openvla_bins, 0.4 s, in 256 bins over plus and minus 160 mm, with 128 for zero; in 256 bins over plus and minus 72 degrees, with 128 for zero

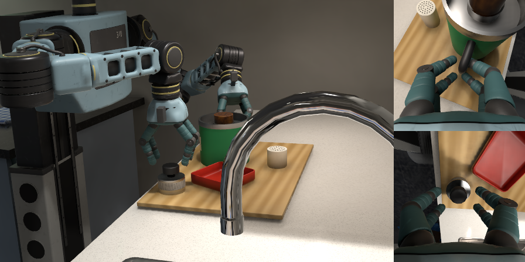R -56 56 1226, 6 96 29, 97 1 -24, 59, tips 19 -39 130, 19 36 131, -19 36 131, -19 -37 131. L 104 -10 1506, 6 91 -42, -100 5 -2, 8, tips 18 12 131, 19 -12 131, -19 -12 131, -19 12 131. Camera 473, -4 -96 -27

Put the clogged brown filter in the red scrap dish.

147 82 148 136 157 131 134 128 129 128 128 128 128 128 128 128 128 129 128 128 128 128 128 128 128 17 128 128 128 128 128 128 128 128 128 128 128 128
